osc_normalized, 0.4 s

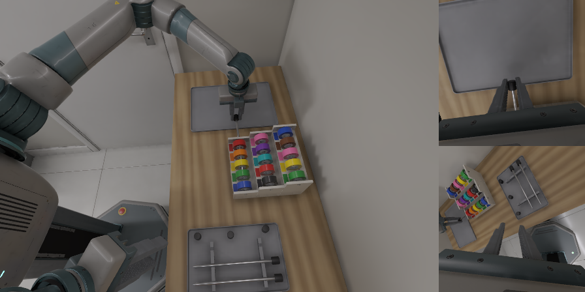R 426 6 1081, 25 33 -91, -42 -81 -41, 36. L 559 523 858, -2 7 -100, 98 19 0, 20. Base. Camera 575 7 1556, -8 47 -88, 99 11 -3

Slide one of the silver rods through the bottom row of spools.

[0.000, 0.000, 0.000, 0.000, 0.000, 0.000, 0.44, 0.061, -0.342, -0.004, 0.000, 0.000, 0.000, 1.00, 0.000, 0.000, 0.000]
